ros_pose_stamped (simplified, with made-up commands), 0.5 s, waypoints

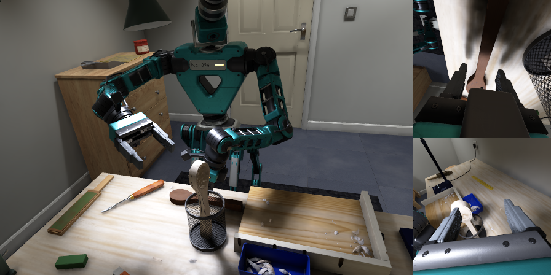R 678 47 289, 41 83 -37, 90 -44 0, 83. L 516 103 47, 0 -27 -96, 100 -1 0, 57. Camera 1149 351 608, -83 -30 -47, -30 95 -8
right_pose: {position: {x: 0.6777, y: 0.0468, z: 0.2886}, orientation: {x: -0.704, y: -0.437, z: -0.475, w: 0.297}}
right_gripper: {position: 0.0826}
left_pose: {position: {x: 0.5159, y: 0.1032, z: 0.0473}, orientation: {x: 0.703, y: 0.698, z: -0.096, w: 0.096}}
left_gripper: {position: 0.0574}

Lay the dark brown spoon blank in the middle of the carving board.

right_pose: {position: {x: 0.6777, y: 0.0469, z: 0.2885}, orientation: {x: -0.704, y: -0.437, z: -0.475, w: 0.297}}
left_pose: {position: {x: 0.5153, y: 0.0982, z: 0.0258}, orientation: {x: 0.704, y: 0.697, z: -0.096, w: 0.094}}
